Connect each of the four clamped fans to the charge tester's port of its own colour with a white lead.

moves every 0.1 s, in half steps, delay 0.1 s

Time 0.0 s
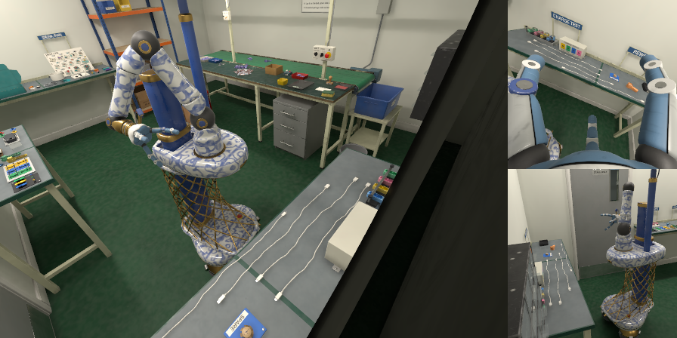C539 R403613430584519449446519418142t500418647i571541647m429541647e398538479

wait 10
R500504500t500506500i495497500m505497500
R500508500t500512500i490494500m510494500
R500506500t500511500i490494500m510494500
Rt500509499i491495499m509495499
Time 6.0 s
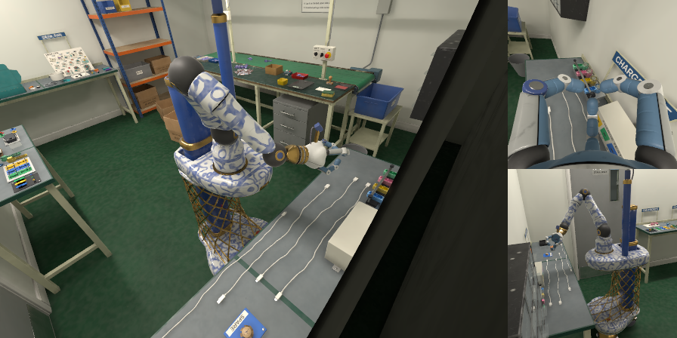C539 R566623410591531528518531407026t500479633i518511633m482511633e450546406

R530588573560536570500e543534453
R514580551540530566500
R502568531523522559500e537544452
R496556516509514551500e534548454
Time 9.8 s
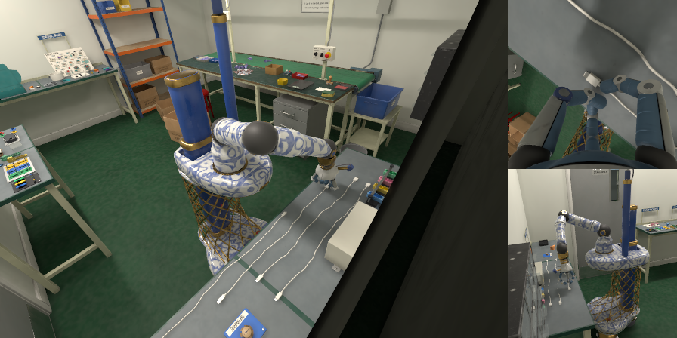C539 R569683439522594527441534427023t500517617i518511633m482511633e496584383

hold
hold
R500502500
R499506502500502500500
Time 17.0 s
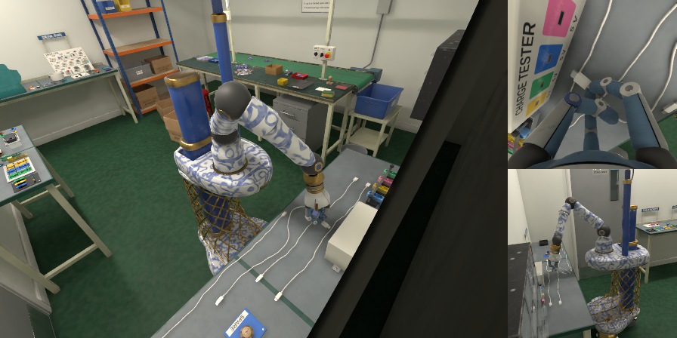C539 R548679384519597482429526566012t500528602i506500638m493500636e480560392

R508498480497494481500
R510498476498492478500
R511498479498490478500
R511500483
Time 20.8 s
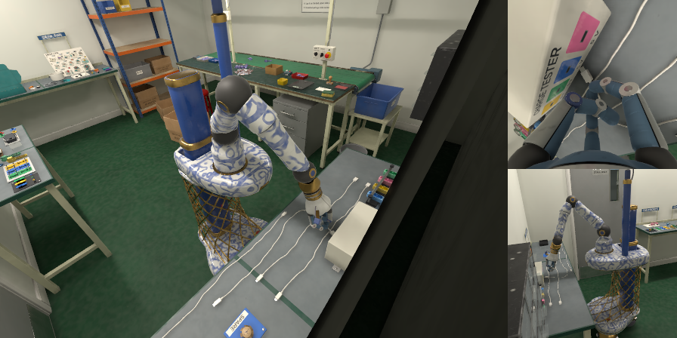C539 R552680378536592482430539560011t500528602i507501641m496502637e481557395

Rm481511510
hold
hold
hold
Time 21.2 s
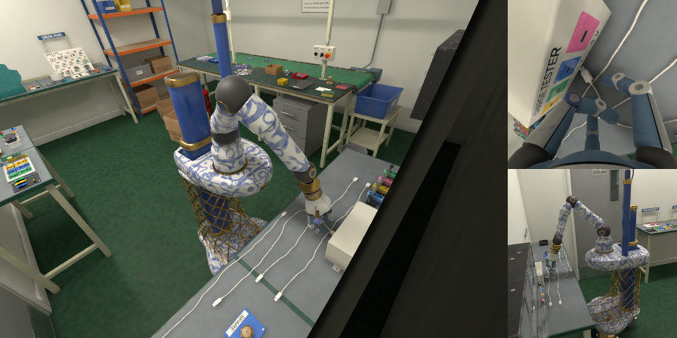C539 R552680378536592482430539560038t500528602i523513647m477513647e481557395

Rt500500499
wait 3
R497498501490500494500t500500501
R498496506480500485500
R499494508475500481500
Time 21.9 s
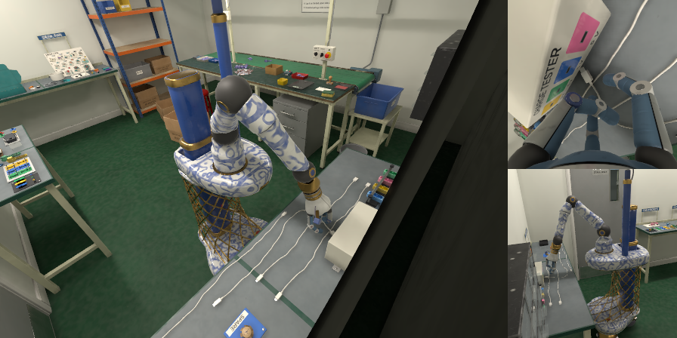C539 R552679379538590478431544558038t500528602i523513647m477513647e479558394

R502494505473504476500
R504494506472508473500
R505494509472512473500
R504498510476516479500
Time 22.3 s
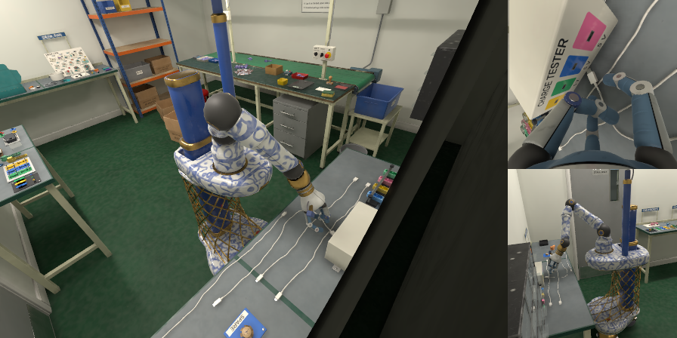C539 R552678380549579463440562551039t500528602i523513647m477513647e473566385

R505502513480522485500
R504506510491528496500
R505506509504530506500
R505506509515528515500
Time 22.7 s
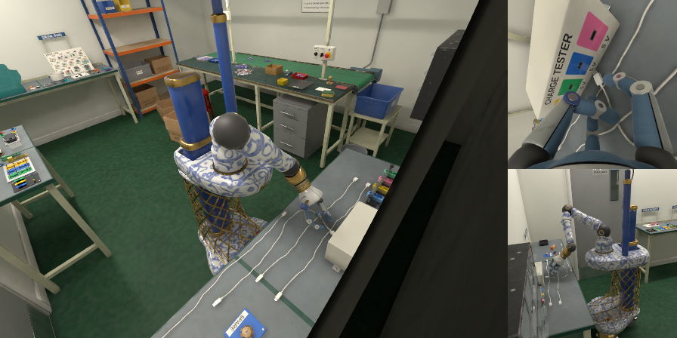C539 R554678381548568445456573552039t500528602i523513647m477513647e481576381

R505506509523524518500e519490512
R506506507525524517500e513490510
R507508505524524514500e514496508
R505506504518520509500
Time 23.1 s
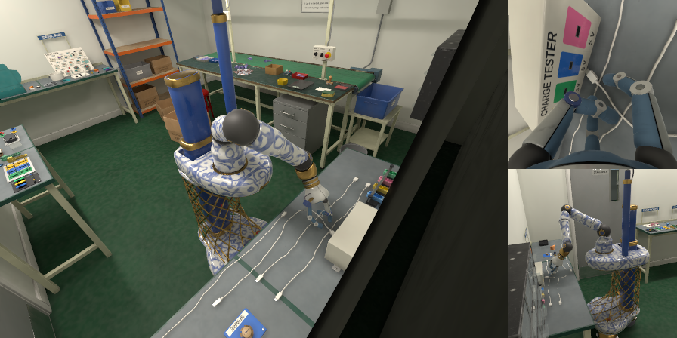C539 R554680383530581449460559570039t500528602i523513647m477513647e485574384

R501502503510510506500
hold
R500500500500500500500
hold
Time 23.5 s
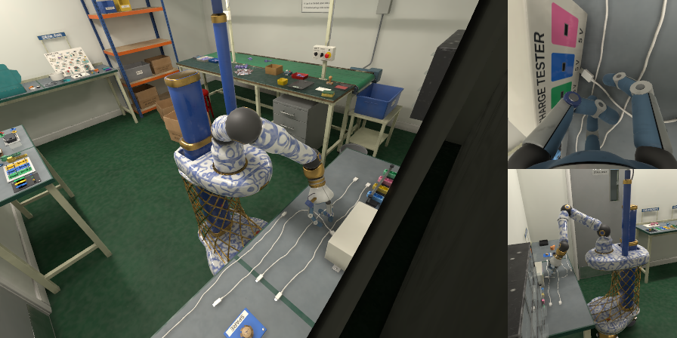C539 R555681383523585453463553576038t500528602i523513647m477513647e486574384

hold
Ri490494501m510494501
hold
Ri489494500m511494500
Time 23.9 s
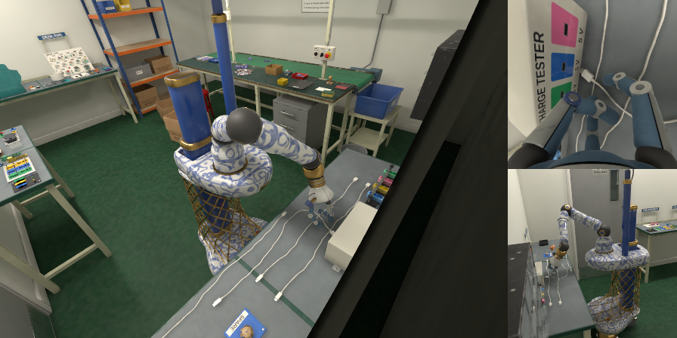C539 R555681383523585452463553576036t500528602i522513647m478512647e486574384

Ri490494498m510494498
Rm507496499
hold
Ri498499500
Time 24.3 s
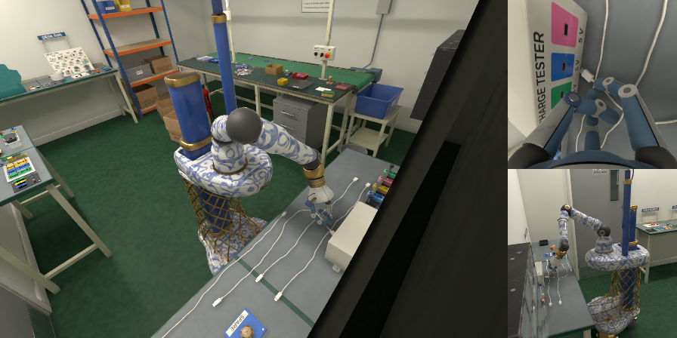C539 R555681383523585452463553576016t500528602i508505646m492505647e486574384

hold
hold
R501502498498500499500t500500499
R503504497496500498500
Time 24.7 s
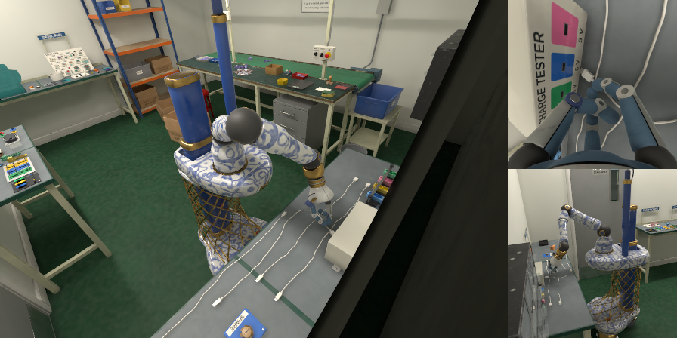C539 R555681383523585452463553576014t500528602i507504647m492504647e486574384

R506508496493500497500t500500501
R508508497493500497500t500500501
R507508499493500497500
R506508496493502497500
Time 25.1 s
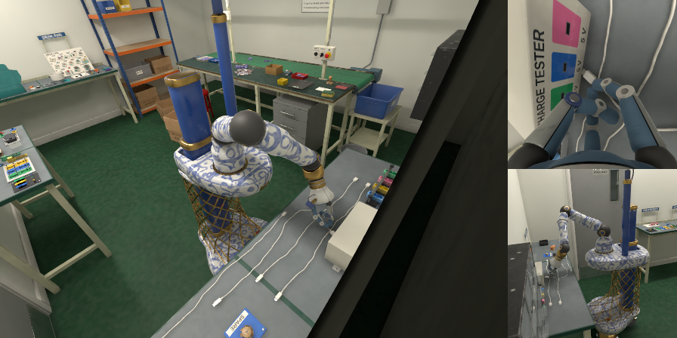C539 R556682382525582448464558573015t500528603i507504647m492504647e489577384

R506508496491500496500
R508508497492500494500
R508508497493500495500t500500499
R506510496494500498500
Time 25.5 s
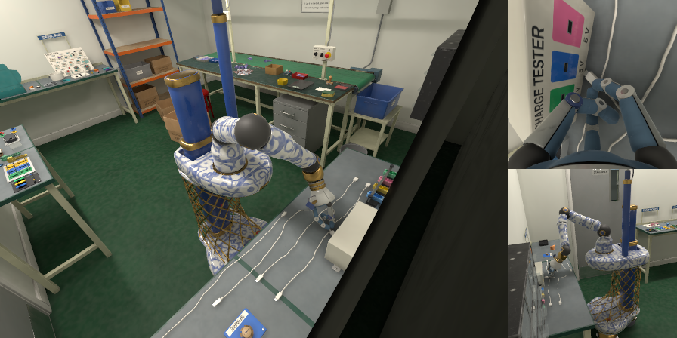C539 R558684382528578443466563570014t500528602i507504647m492504647e492579383

R503510499496500498500
R500510500
R500512500t500500501
R500510500
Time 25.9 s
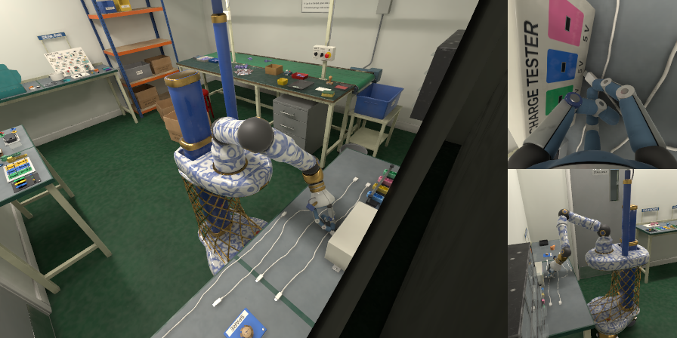C539 R558686381528577442467564569014t500528602i507504647m492504647e493581383

R500498500m501501500
Ri499502500m501502500
Ri499502501m501502500
Ri499501500
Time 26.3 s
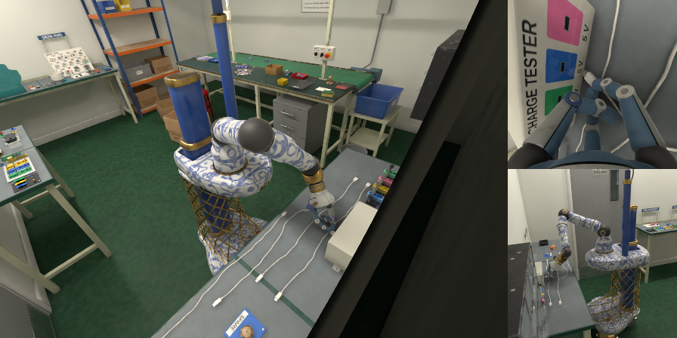C539 R558686381528577442467564569014t500528603i507504647m493504647e493581383

Rt500500499m500500499
Ri499500500m500499500
hold
Ri500499499
R500498500
Rt500500501
hold
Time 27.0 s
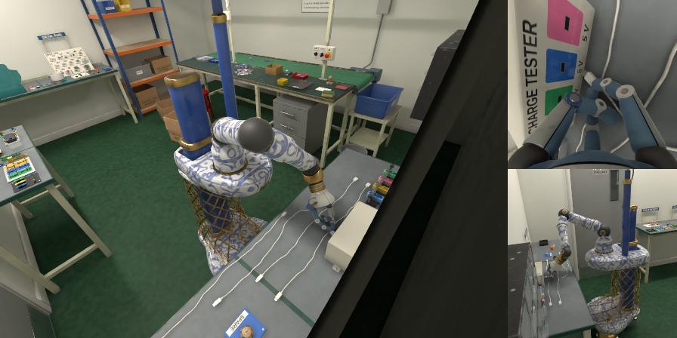C539 R558686381528577442467564569014t500528602i507503646m492504647e493581383

hold
Ri500501500
hold
R497502503t500500499
R492502510
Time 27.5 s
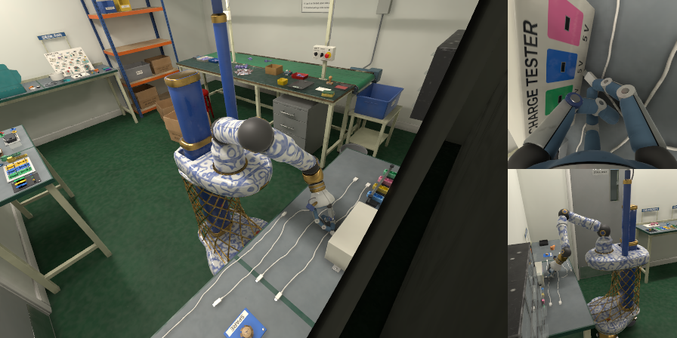C539 R558686381528577442467564569014t500528603i508504646m492504647e493581383

R487502516
R486502518
R488502519
R488502519t500500501
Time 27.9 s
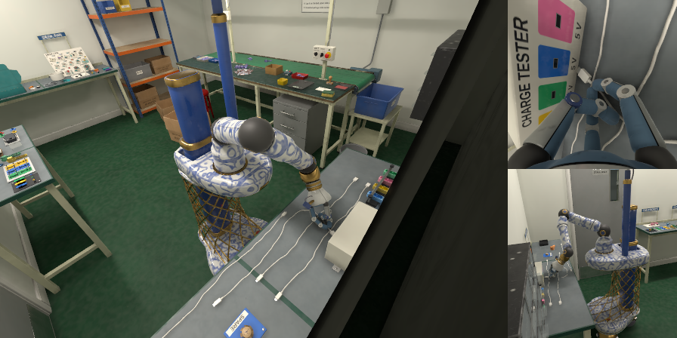C539 R555687385528577442467564569014t500528602i508504646m492504647e494581383

R485502520
R486502518500502500500
R486502518
R486502518
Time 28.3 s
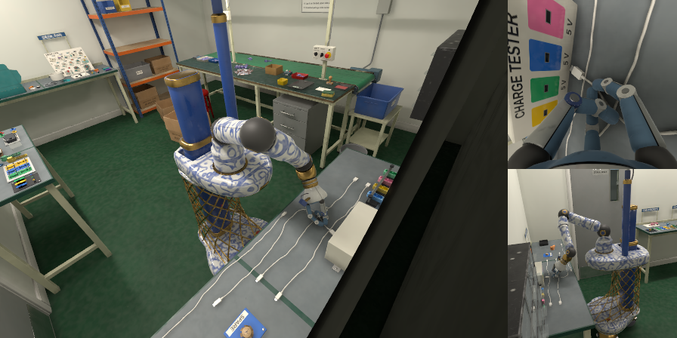C539 R552687389528577442467564569014t500528603i508504646m492504647e495582384

R490502513t500500499
R495500507
hold
hold
